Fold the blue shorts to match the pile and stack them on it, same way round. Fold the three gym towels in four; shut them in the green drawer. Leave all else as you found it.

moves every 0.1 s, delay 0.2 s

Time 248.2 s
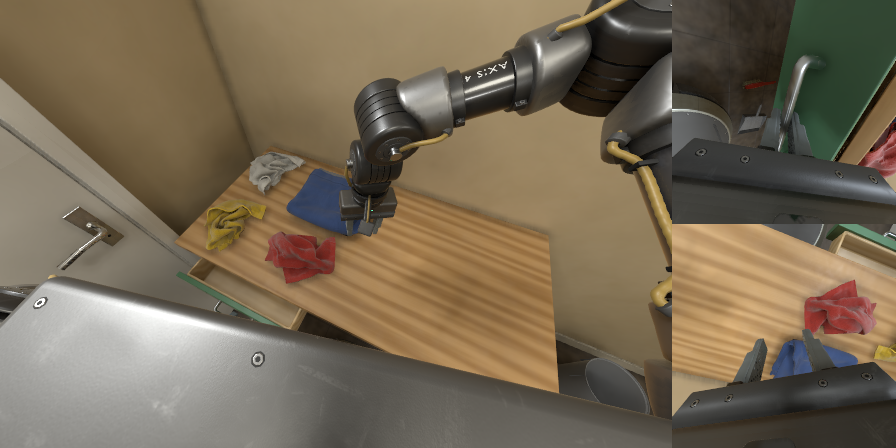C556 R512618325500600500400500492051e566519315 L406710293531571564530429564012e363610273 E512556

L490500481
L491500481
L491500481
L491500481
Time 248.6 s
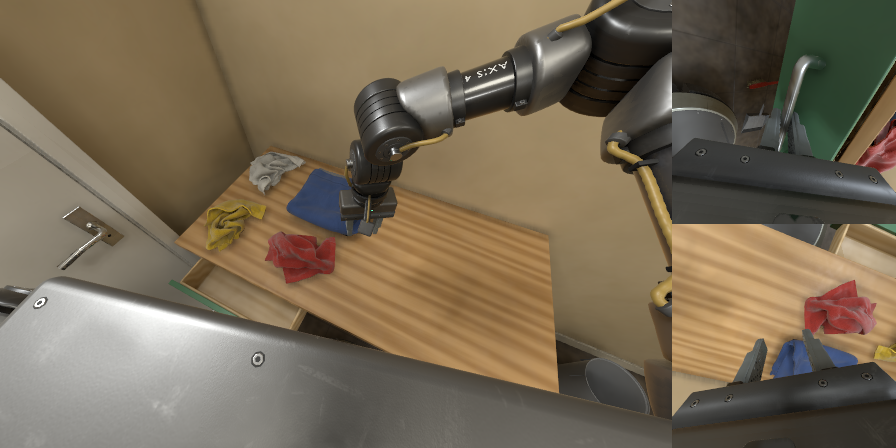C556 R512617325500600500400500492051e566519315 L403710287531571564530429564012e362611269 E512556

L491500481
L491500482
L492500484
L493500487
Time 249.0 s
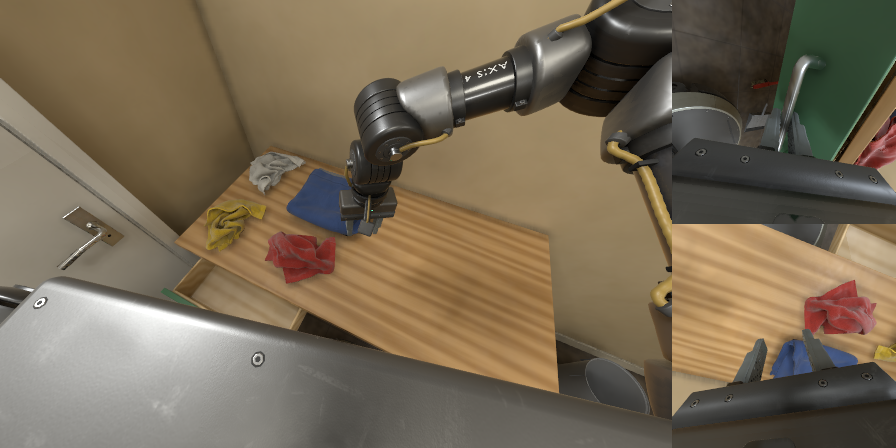C556 R512617325500600500400500492051e566519315 L399710280531571564530429564012e362611265 E512556

L495500490
L497500494
L498500497
hold
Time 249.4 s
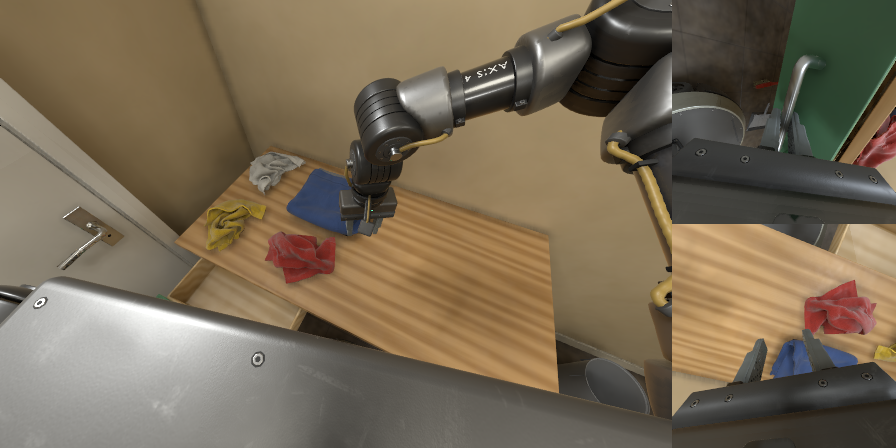C556 R512617325500600500400500492051e566519315 L397710275531571564530429564012e362612261 E512556

hold
L499500499
L498500497
L497499495
L497499494e498497493
L497499494e497497492
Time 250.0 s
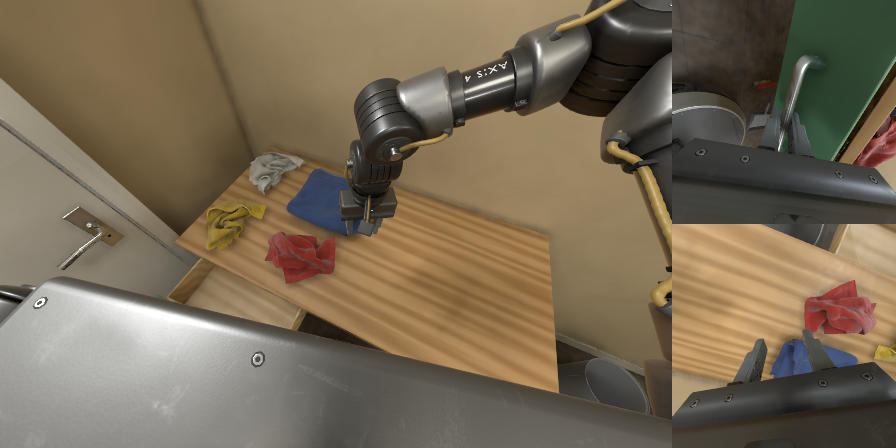C556 R512617325500600500400500492051e566519315 L397710274531571564530429564012e362612260 E512556

L496499493e498498493
L496499493e498499494
L497499494e498498493
L497499495e498498493
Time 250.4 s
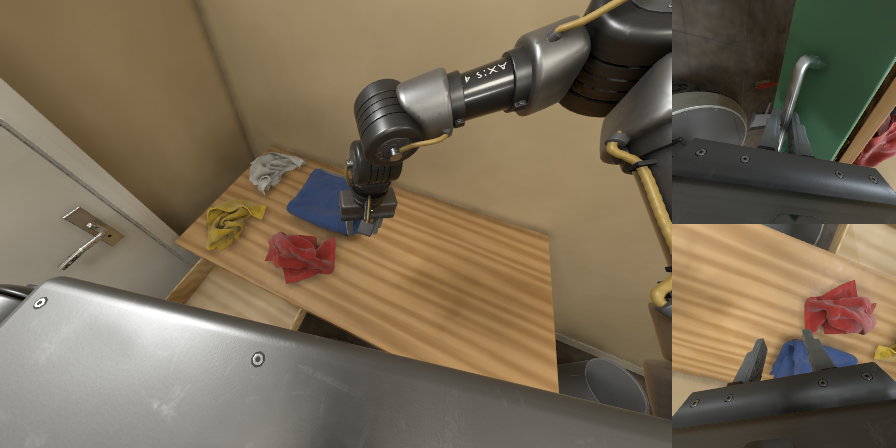C556 R512618325500600500400500492051e566519315 L396710271531571564530429564012e361611257 E512556

L497499494e498498494
L496499493e499499493
L496499494e498498493
L496499494e498498493
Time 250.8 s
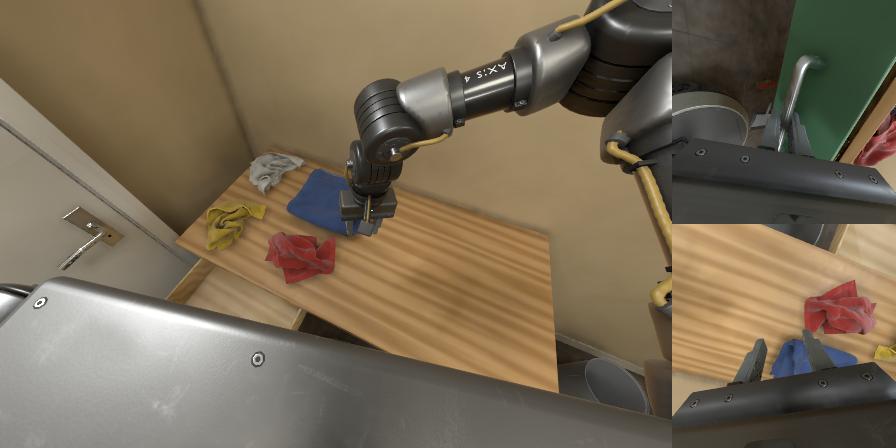C556 R512618325500600500400500492051e566519315 L395710270531571564530429564012e361611255 E512556

L497499494e498498494
L496499493e499498493
L497499494e499498493
L497499494e499498494
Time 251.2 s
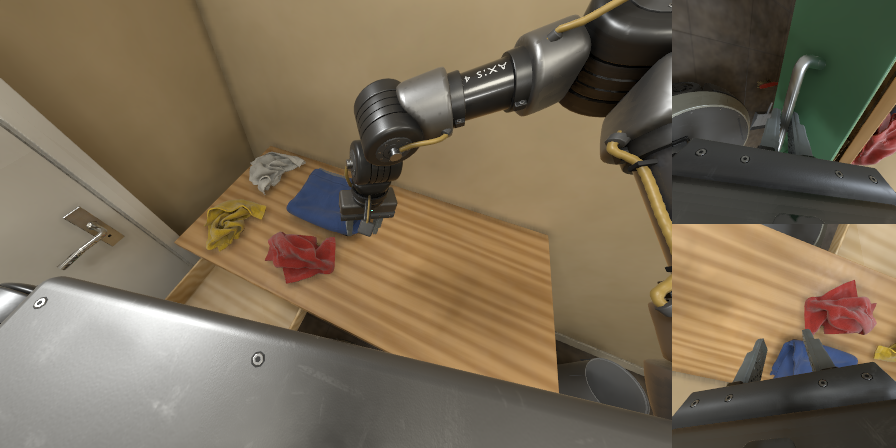C556 R512618325500600500400500492051e566519315 L394710267531571564530429564012e360610252 E512556

L497499494e498498494
L496499494e498498493
L496499493e499498493
L496499494e499498494
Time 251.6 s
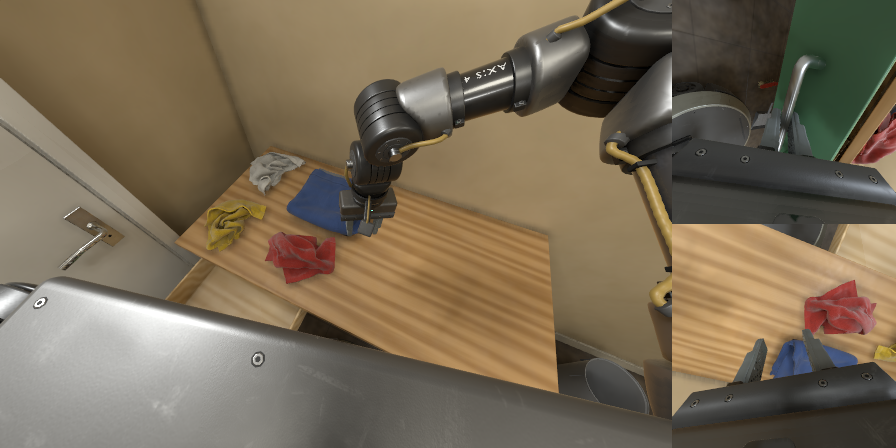C556 R512618325500600500400500492051e566519315 L393710265531571564530429564012e360610250 E512556

L497499494e499498494
L497499494e499498494
L497499494e499498493
L497499494e499498493
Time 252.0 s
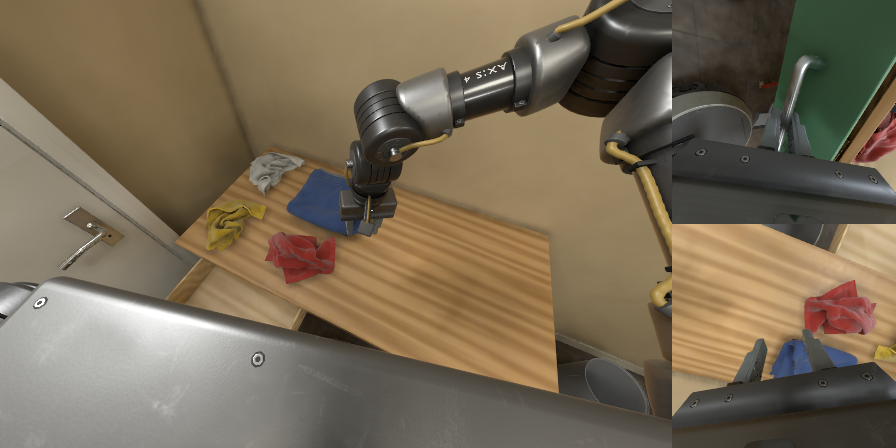C556 R512618325500600500400500492051e566519315 L392710263531571564530429564012e360609247 E512556

L496499493e499498493
L496499494e499498493
L496499494e499498493
L497499494e499498494
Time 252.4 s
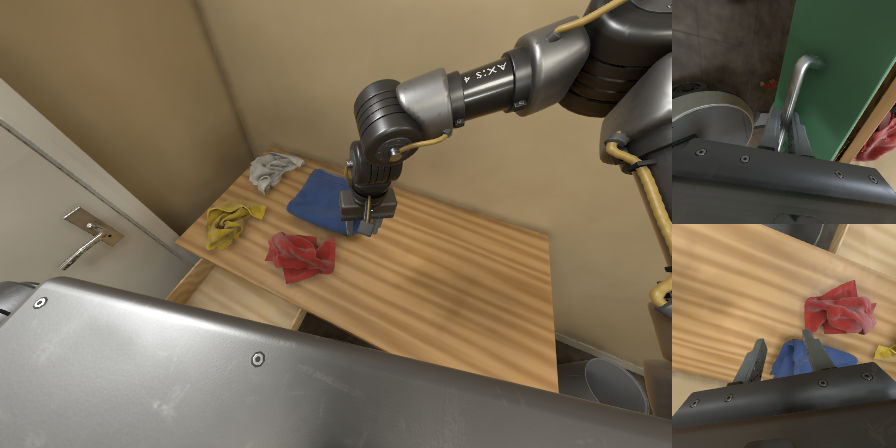C556 R512618325500600500400500492051e566519315 L390710260531571564530429564012e359609243 E512556

L496499494e499499493
L497499494e499498493
L497499494e500498493
L497499494e500498493
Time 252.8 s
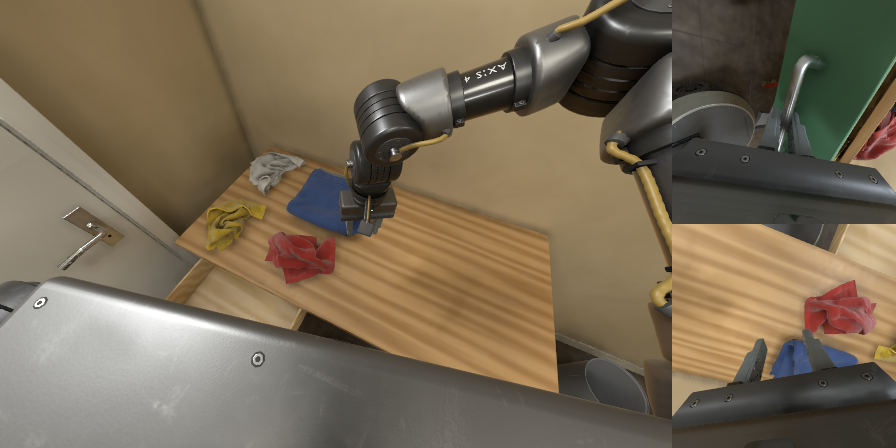C556 R512618325500600500400500492051e566519315 L389710258531571564530429564012e359608241 E512556

L497499494e500498493
L497499494e499498493
L496499493
L496499494
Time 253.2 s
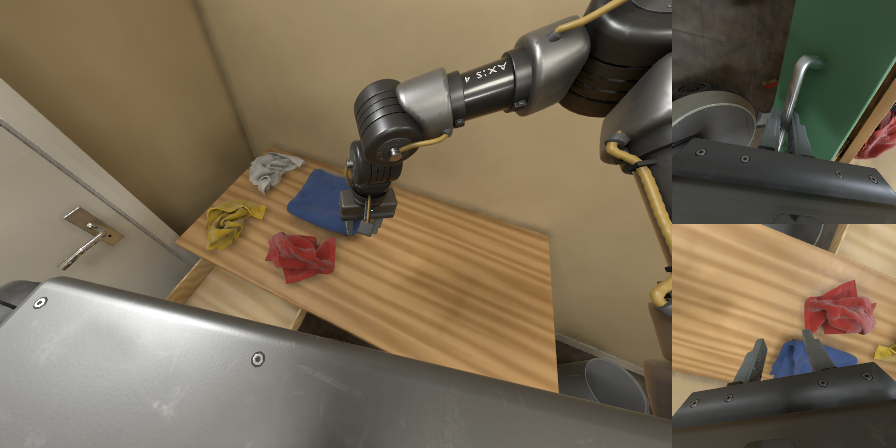C556 R512618325500600500400500492051e566519315 L388710256531571564530429564012e359608239 E512556

L496499494
L497499494e500497492
L497499494e500497491
L496499494e500497492
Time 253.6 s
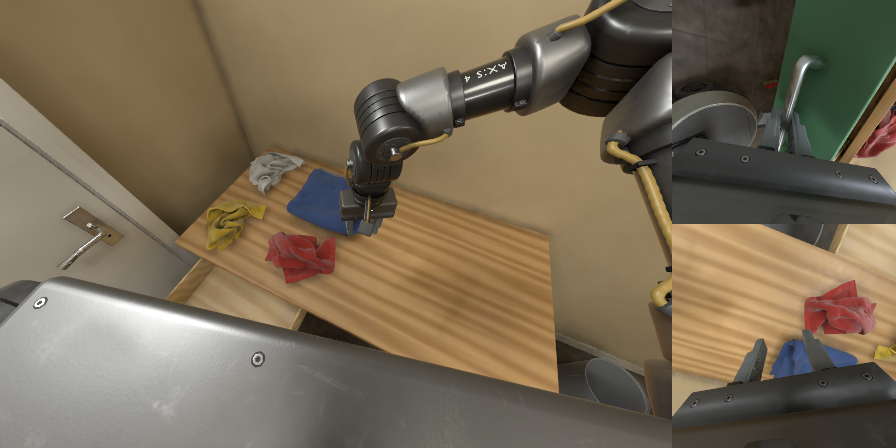C556 R512618325500600500400500492051e566519315 L387710254531571564530429564012e359607236 E512556

L497499494e500498493
L497499494e500498493
L496499494
L496499493
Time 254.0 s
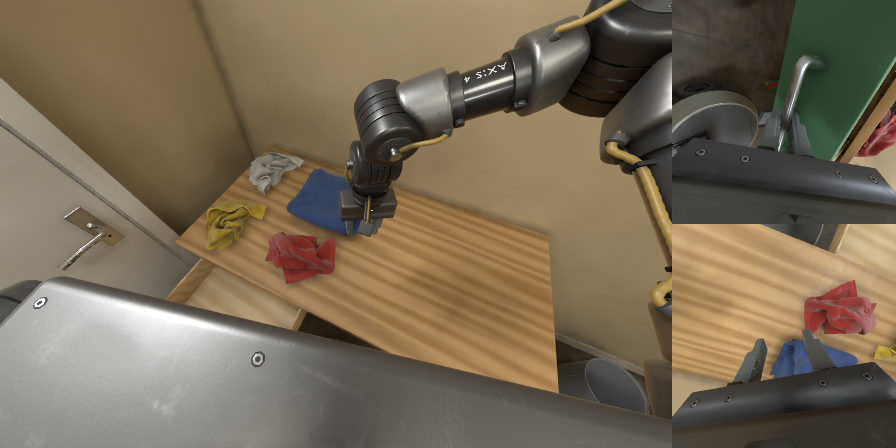C556 R512618325500600500400500492051e566519315 L386710252531571564530429564012e360607233 E512556

L496499494
L497499494
L497499494
L497499494
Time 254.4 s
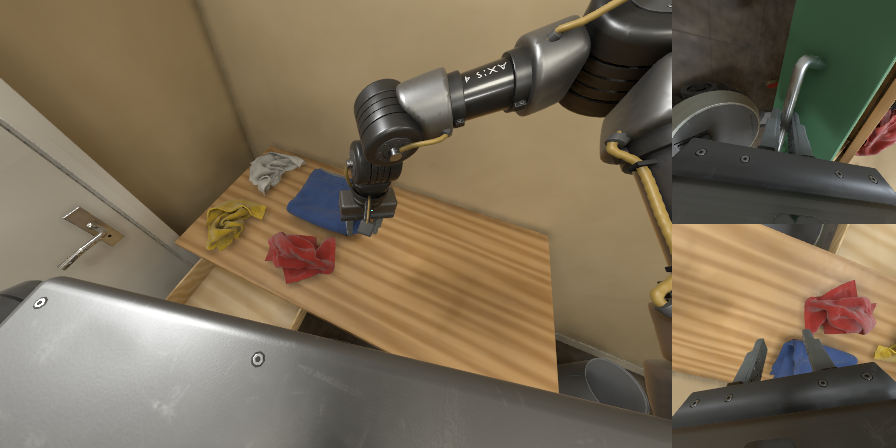C556 R512618325500600500400500492051e566519315 L385710249531571564530429564012e360606231 E512556

L497499494
L497499494
L497499494
L497499494e501497491
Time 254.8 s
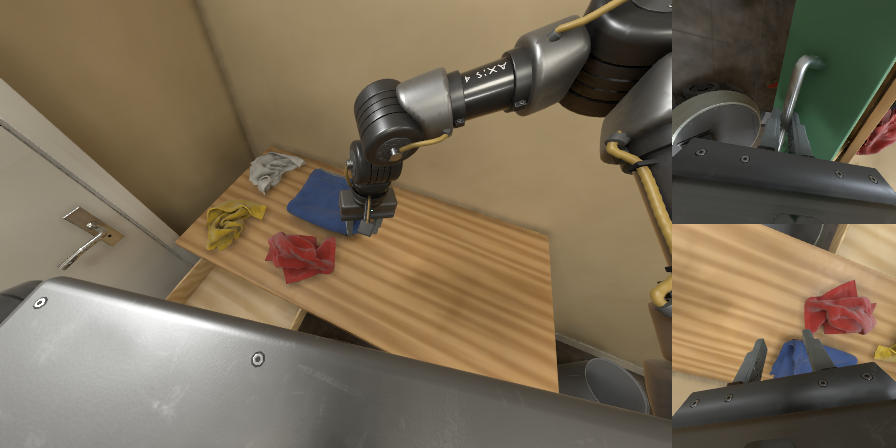C556 R512618325500600500400500492051e566519315 L384710247531571564530429564012e361607229 E512556

L496499494e501497490
L496499493e501498492
L496499493
L500500500500500500500
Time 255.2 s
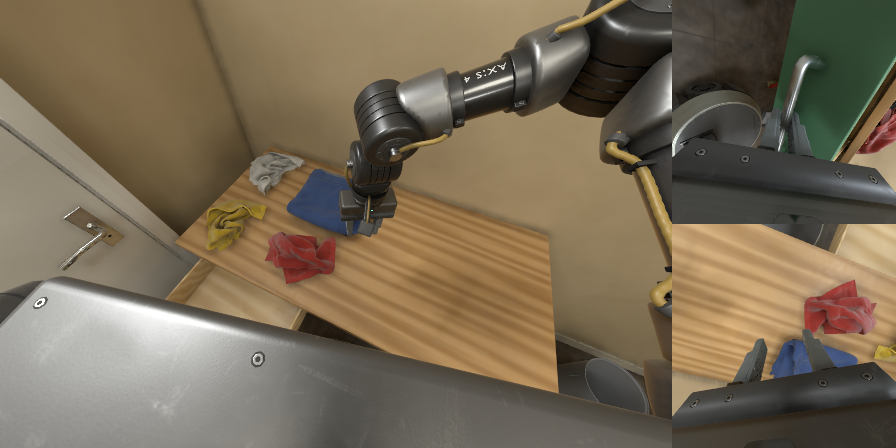C556 R512618325500600500400500492051e566519315 L383711245531571564530429564012e362606226 E512556

hold
hold
hold
hold
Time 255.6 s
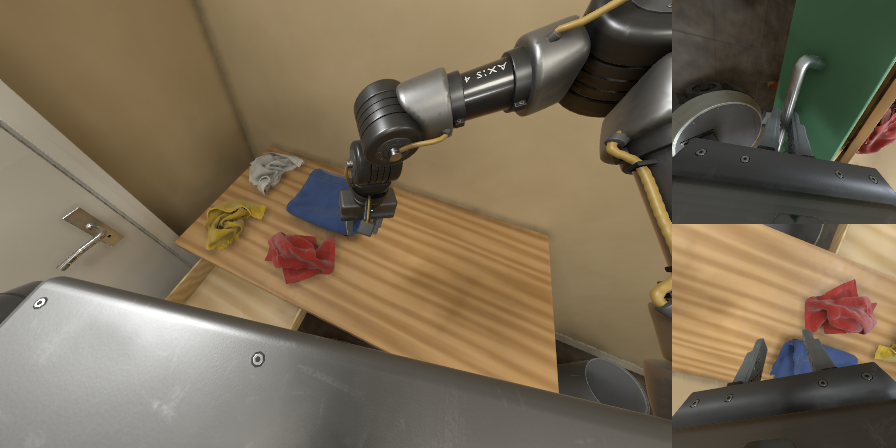C556 R512618325500600500400500492051e566519315 L383710245531571564530429564012e361606226 E512556

hold
L500500500500500500504
L499500500500500501500
L499500500500500501510
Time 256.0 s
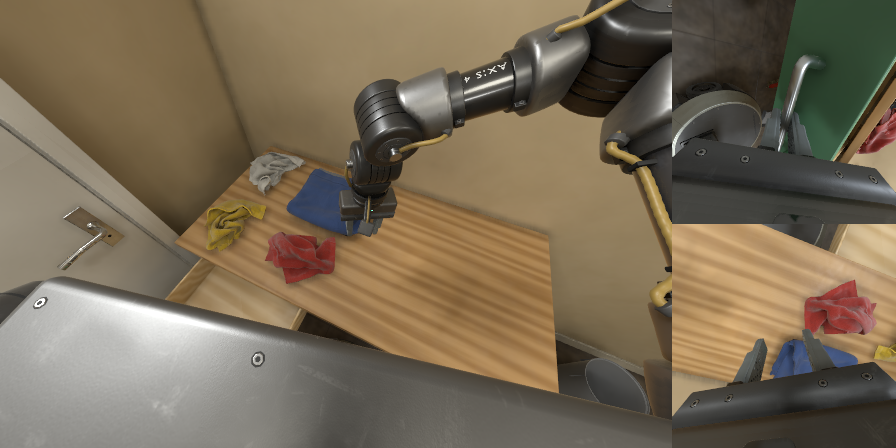C556 R512618325500600500400500492051e566519315 L383710245531571564530429564012e361606226 E512556

L499499500500500501508
L500499499500500500511
L500497498
L499496496
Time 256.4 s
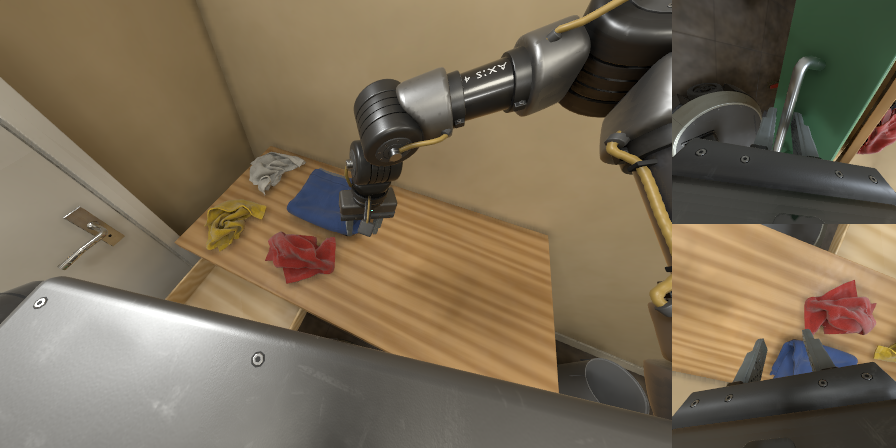C556 R512618325500600500400500492051e566519315 L383710245530571564530429564022e361606226 E512556

L497493494
L496490491
L495487490
L495486489e494487492
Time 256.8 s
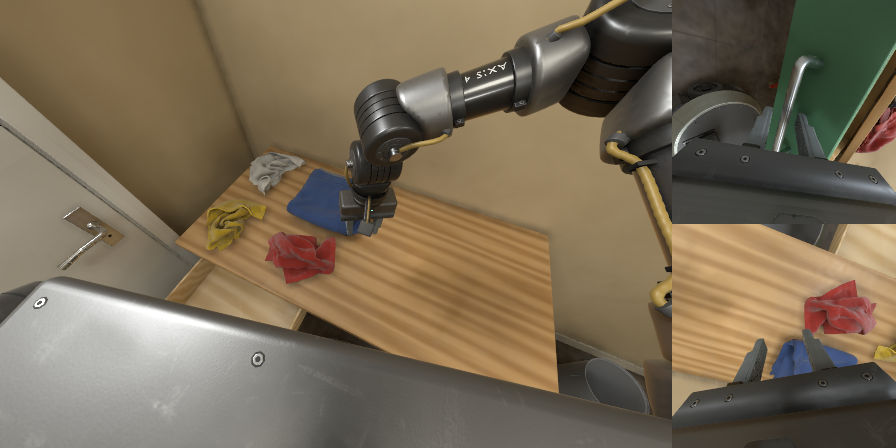C556 R512618325500600500400500492051e566519315 L382709244531571564530429564033e361605226 E512556

L495484490498500501500
L495483491495500502503
L495483495492500504500
L496482496490500505500
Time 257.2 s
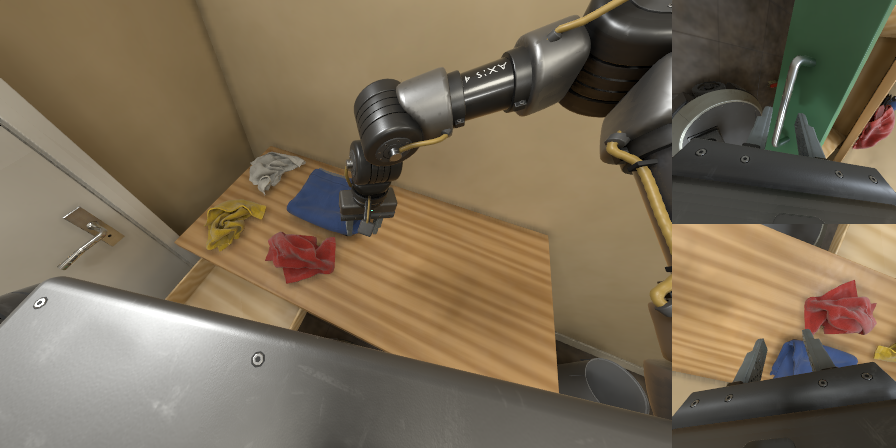C556 R512618325500600500400500492051e566519315 L380702239530572562531431565033e356597226 E512556

L496481497489500506500
L497481498488500506500
L497480498488500505500
L497480498488500505503
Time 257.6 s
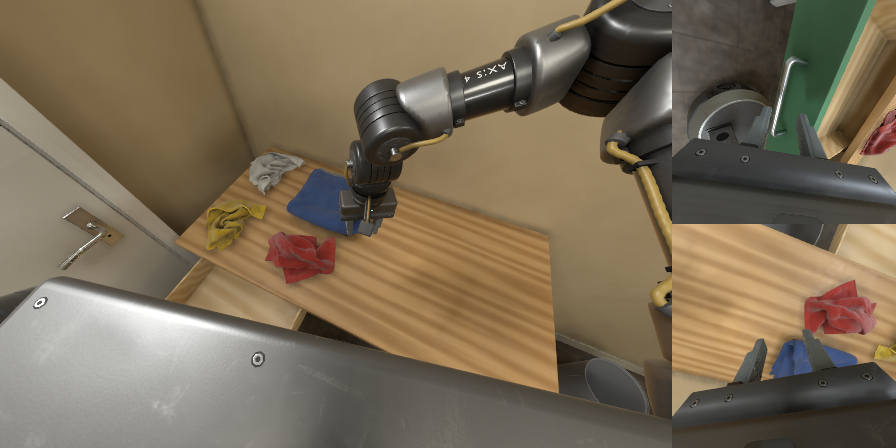C556 R512618325500600500400500492051e566519315 L378695237524583551536444575036e347586235 E512556

L497481501488500506500
L499482505488501506500
L503484512489502505500
L507487520490504505500
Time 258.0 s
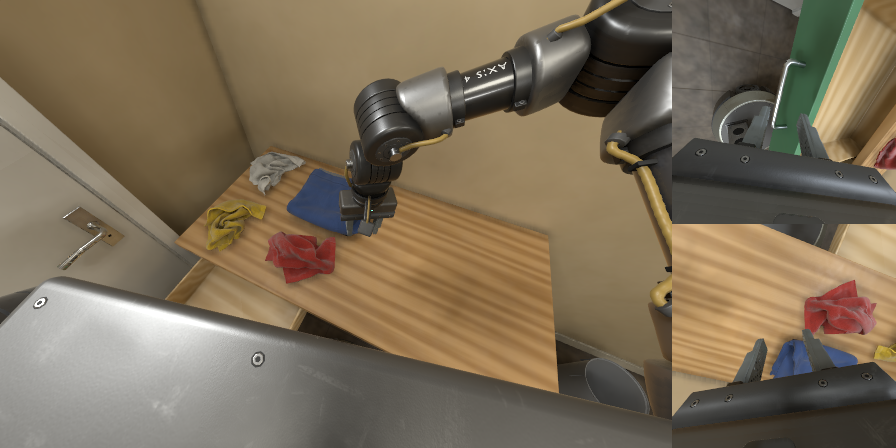C556 R512618325500600500400500492051e566519315 L377687237517591538539459582039e343578244 E512556

L511489527490505505500
L512490532490505505500
L513491534491505505500
L514491534491505505500
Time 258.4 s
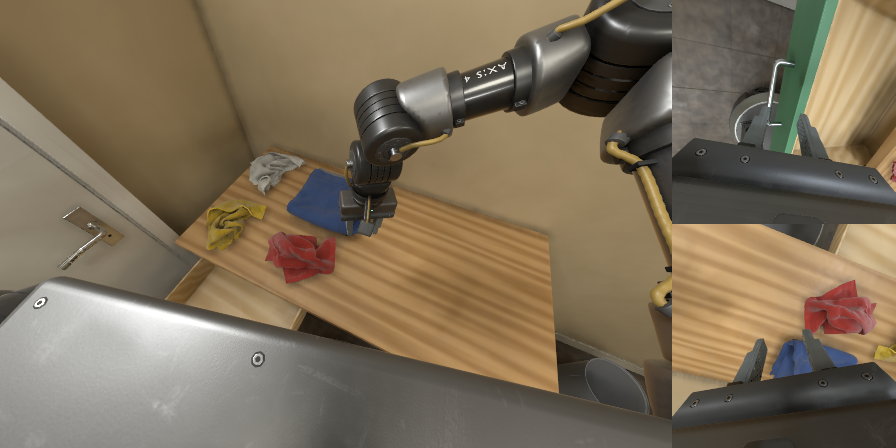C556 R512618325500600500400500492051e566519315 L379682244511597523546475585039e341569257 E512556

L515491533490505505500
L515490533490506505500
L516491533492506504500
L519492532494507503500
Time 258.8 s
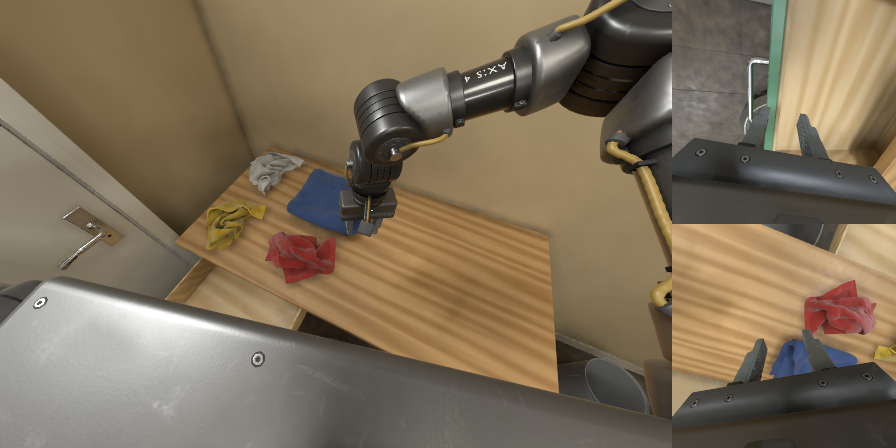C556 R512618325500600500400500492051e566519315 L385678258505599509553490584039e341562269 E512556

L522493531496508502500
L525494530498510501500
L526495529499510501500
L527496528499510501500
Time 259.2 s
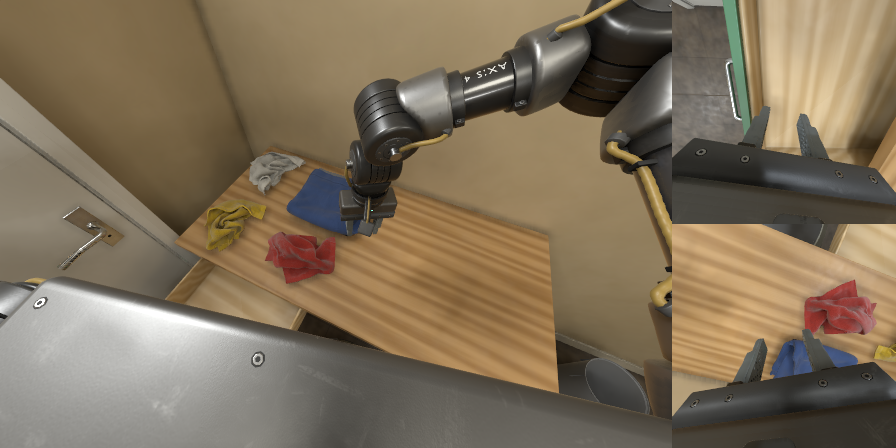C556 R512618325500600500400500492051e566519315 L393675272500600501561499579039e341562274 E512556

L525496526499510500500
L522497523499509500500
L518497519500507501500e517527521
L515497516500505501500e515519522
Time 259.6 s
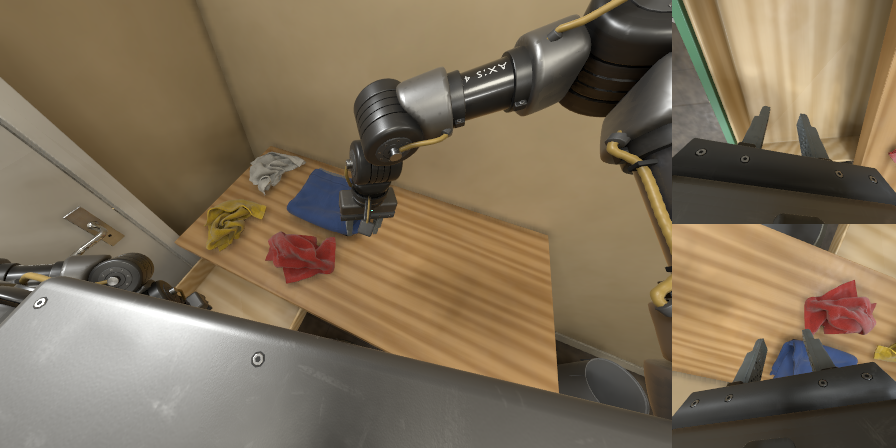C556 R512618325500600500400500492051e566519315 L405672285500600500573500568039e347581279 E512556

L509498510e510510516
L504500503e504504508
L501500499500501500500e501501502
L500500499
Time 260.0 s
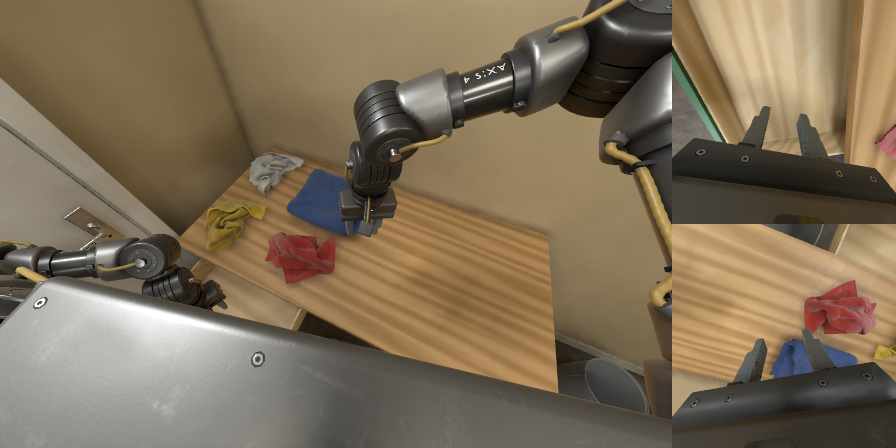C556 R512618325500600500400500492051e566519315 L410672291499600500577500564039e352586285 E512556

hold
hold
R499503502501500500500 L505499502500498500500
R498506505502500500497 L510498504500495500500e509508512
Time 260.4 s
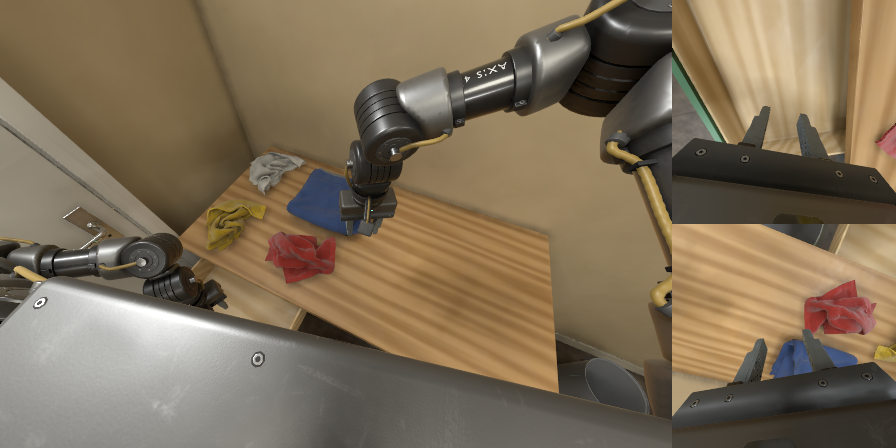C556 R512618325500600500400500492051e566519315 L410671291500600500577500564039e352586286 E512556

R497510507502500501500 L514497506500492500500e513509520
R496512509503501501500 L517496509500489500500e517508526
R495514510504501501500 L521495510499487500500e521505534
R494514511505501501496 L523495511499485500500e525499542
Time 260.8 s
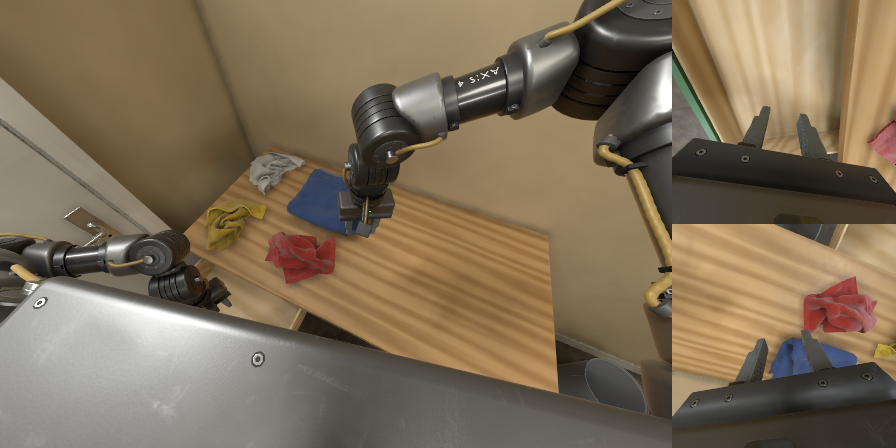C556 R511620327500600502400500492048e565521316 L414671292500600500573500568039e355589290 E512556

R493515512506501502500 L524494511500484500500e528495546
R493516513506501502500 L524494512500484500500e530492544
R494516513505501501500 L525494512500484500500e532492541
R494517513505501501497 L525494512500484500500e533492537
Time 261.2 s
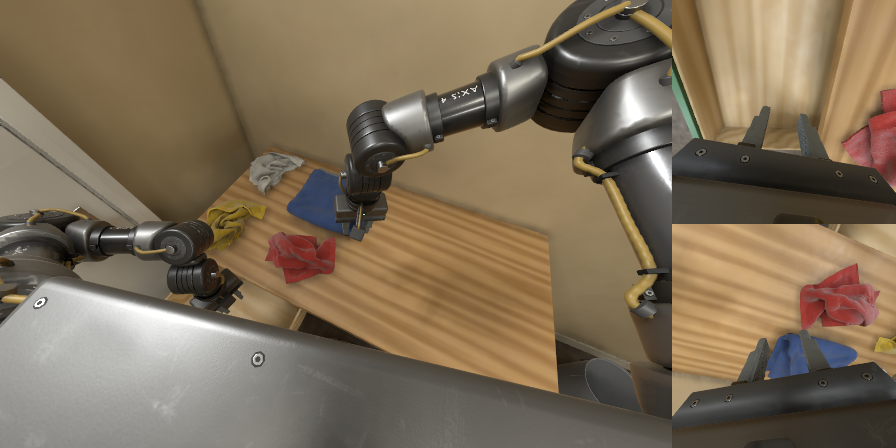C556 R508627332498600509400498493044e562527317 L424668297500600500555500583039e368588310 E512556

R493517512506500501500 L525494512500484500500e533493533
R493516513506500502500 L525494512499484500500e533492530
R493517513505501502500 L525494512499484500500e532490528
R493518514505501501497 L525495512500484500500e531488526
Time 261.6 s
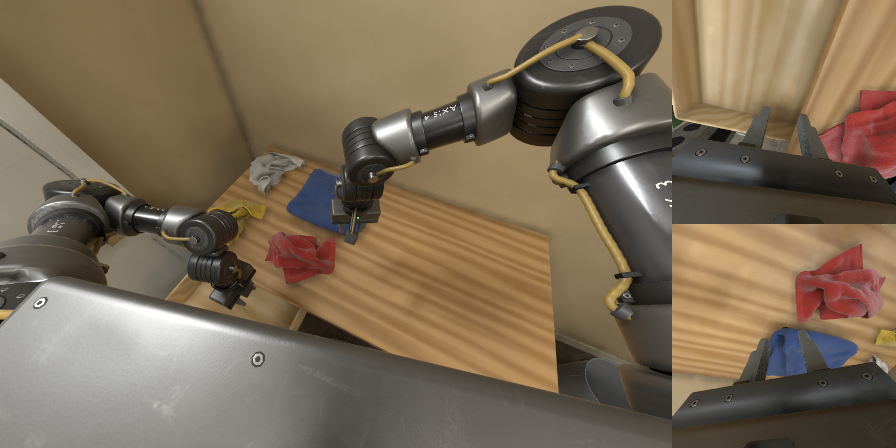C556 R506634337496599517400497494041e559533319 L434666302500600500535500594039e381585324 E512556

R493521514505501501500 L524498513501484500500e531488523
R493522515506501501500e494524503 L522500513502484500500e529488521
R492524516506501501500e494527502 L520501513502484500500e528488518
R491525516505500501500e494530501 L520501514502485500500e528486517
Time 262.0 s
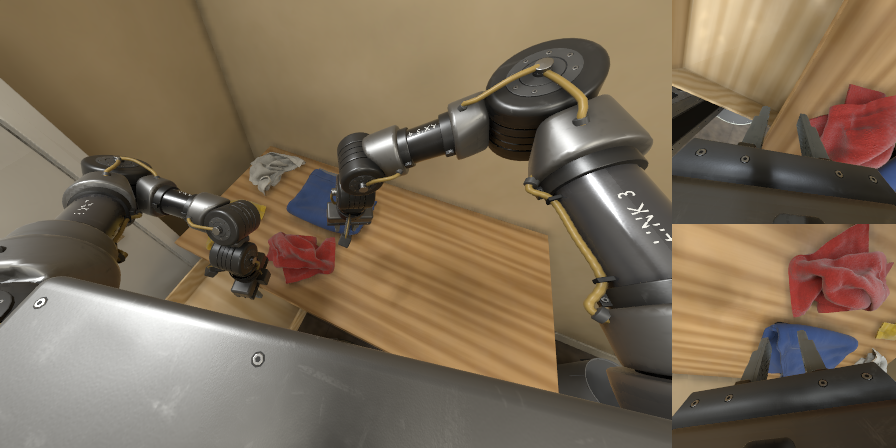C556 R503641343495597523400496495038e556538319 L443665306500600500515500599039e391582332 E512556

R491526517505500502500e496532500 L520502513502485500500e527488515
R491526517505501502497e498536499 L520503514502484500500e528488514
R492525516505501501500e496533498 L518503513502484500500e527487512
R492525514505501501500e495532497 L517504513502484500500e526489510
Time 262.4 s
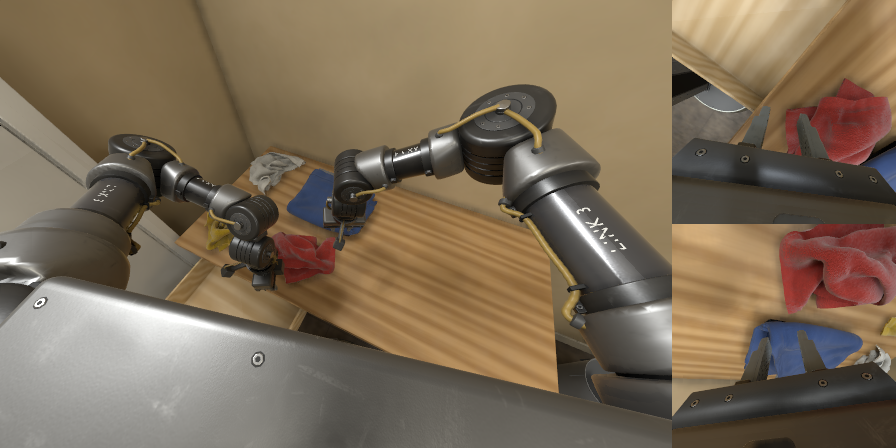C556 R500651349494595530400495495038e554550320 L451665312499600503493497600039e403576339 E512556

R493524512505501501500e496531496 L513506511502488500500e519495506
R494523509e497529495 L510508509501491500500
R495521505e497524495 L506510506
R495520502e496522495 L502512504
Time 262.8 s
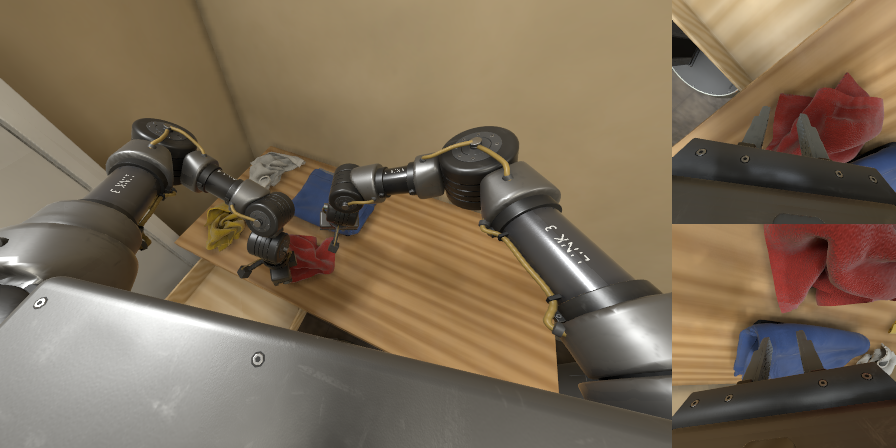C556 R496662355493593536400494497035e552564319 L458667317498600506472494596039e413572343 E512556

R496518501501500500500e498519495 L500512503501500500500
R497514501 L499511503
R498512500 L500509502
R499509499 L499507501
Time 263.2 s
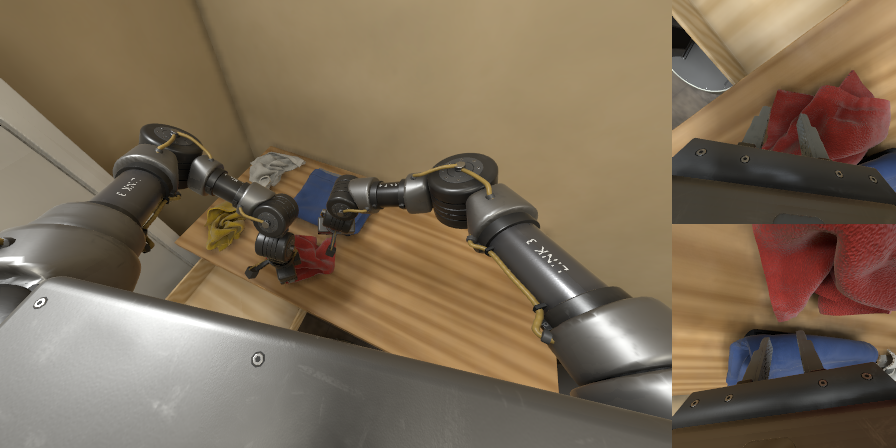C556 R495670357493593537400494497035e550573317 L460672319498600506468493594039e414575342 E512556

R499505499 L500504500
hold
L500500500
hold
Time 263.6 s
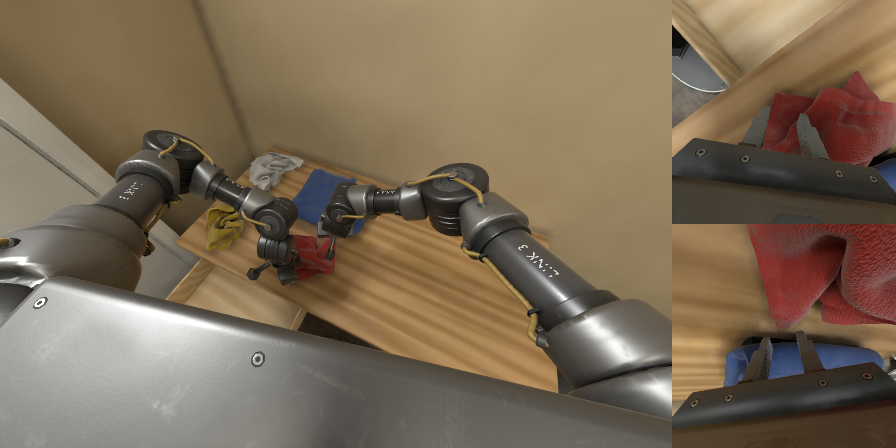C556 R494674357493592537400494497035e549577316 L459675320498600507468493594039e413578342 E512556

hold
R499502499 L499502500
R499504499 L498504499
R498506498 L497506499
R498507498e500509497 L497506499
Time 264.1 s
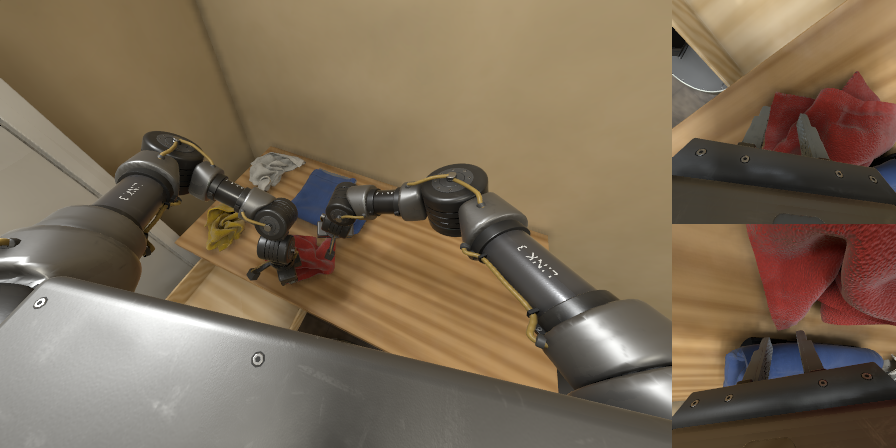C556 R494675357493592537400494497035e549577316 L459676320498600507468493594039e413578341 E512556

R498508498e501512496 L497507498
R498508499e501512496 L497508498
R498507499 L497508498
R497507498 L497507499
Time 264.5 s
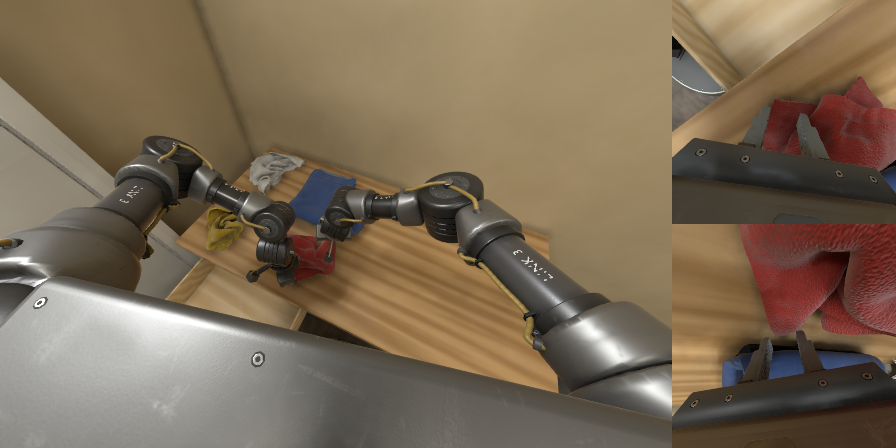C556 R493678356493592537400494497035e548580315 L458679319498600506468493594039e412580341 E512556

R498506499 L497506499
R499505498 L497505499
R500503498
hold
